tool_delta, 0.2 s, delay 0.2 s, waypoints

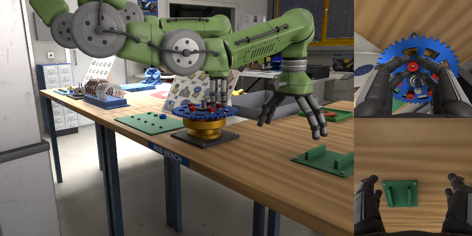R 293 222 731, 0 100 0, -60 0 80, 126, tips 19 -81 143, 18 80 143, -18 81 143, -18 -81 143. L 145 204 1008, 0 100 0, -24 0 -97, 10, tips 18 13 147, 18 -13 146, -18 -13 147, -18 13 147. Base. Camera 1183, -1 25 97, 100 3 0

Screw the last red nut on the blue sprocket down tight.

R500500500500500500500t500499500i500501500m500500500r500500500 L500500503500500393490t500494500i500505500m500506500r500495500 B500501500
